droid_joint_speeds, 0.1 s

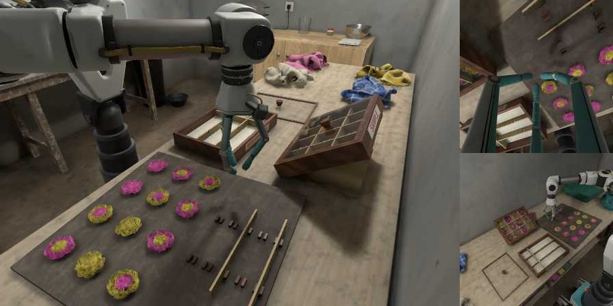R joints 105 28 -99 81 -82 86 17, 602 -54 96, 0 1 -100, -82 -58 -1, 20, tips 0 -16 199, 14 9 200, -14 8 199. Torso joints 268. Base. Camera 879 -474 472, -48 68 -56, 82 57 -1

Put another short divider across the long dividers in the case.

[0.03, 0.12, -0.13, -0.53, 0.15, 0.06, -0.01, 0.89, 0.000, 0.000, 0.000, 0.000, 0.000, 0.000, 0.000, 0.000, 0.000, 0.004, 0.000, 0.000, 0.00]
